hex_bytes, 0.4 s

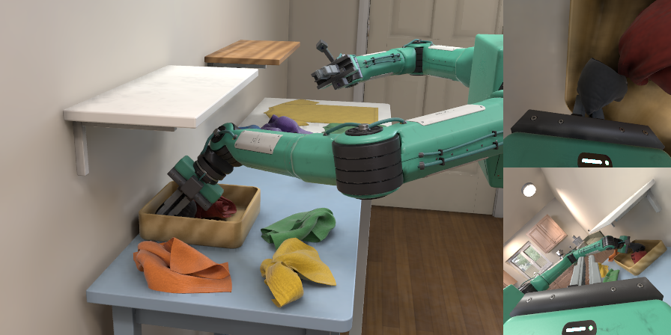R 181 234 1509, -44 -13 -89, -79 52 32, 8. L -176 485 1180, -68 73 0, 73 67 -15, 7. Base. Camera 1328, 0 31 95, 100 -1 0

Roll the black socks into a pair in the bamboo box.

800800800800800800EB081086784F8317F6803F3B800800800
